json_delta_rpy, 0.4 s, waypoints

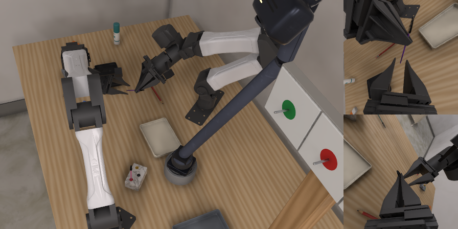R 239 -119 125, 43 72 -55, 63 20 75, 2. L 288 -118 100, -46 -59 -66, -27 80 -53, 26. Camera -208 590 999, 26 -59 -76, -86 -50 9

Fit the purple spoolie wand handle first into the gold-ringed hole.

{"right": {"position": {"x": -13.5, "y": 21.2, "z": 3.5}, "rotation": {"roll": -1.6, "pitch": 5.7, "yaw": 5.6}, "grip": 0.00}, "left": {"position": {"x": 75.4, "y": 23.7, "z": 36.6}, "rotation": {"roll": -3.9, "pitch": 0.1, "yaw": 9.7}}}
